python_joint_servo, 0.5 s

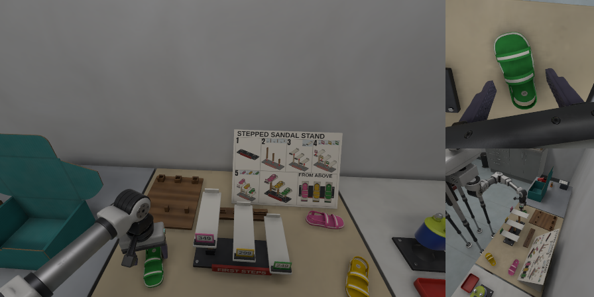R joints -91 82 95 118 99 89 139, 602 222 52, -1 0 -100, -24 97 0, 76. Torso joints 661. Base. Camera 259 1 672, 83 1 -56, 2 -100 0
arm.servo_j([-1.595, 1.427, 1.665, 2.060, 1.735, 1.560, 2.422])
arm.gripper.move(0.076)
torso.move(0.661)
base.move(0.000, 0.000, 0.000)

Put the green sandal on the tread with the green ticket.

arm.servo_j([-1.578, 1.372, 1.728, 2.016, 1.818, 1.513, 2.433])
